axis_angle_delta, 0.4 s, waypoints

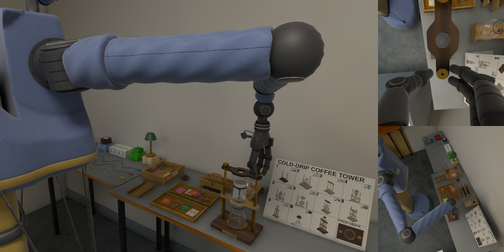R 681 -506 309, 1 0 -100, 100 7 1, 35, tips 0 -29 177, 15 29 178, -15 28 178. Base. Camera -183 -968 735, 68 69 -25, 71 -70 2

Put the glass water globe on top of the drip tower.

position: 0.0 0.0 0.4; gripper: 3.8; thumb: 0.0 -0.2 0.0; index: 0.0 0.1 0.0; middle: 0.0 0.2 0.0
base: 0.0 0.0 0.0
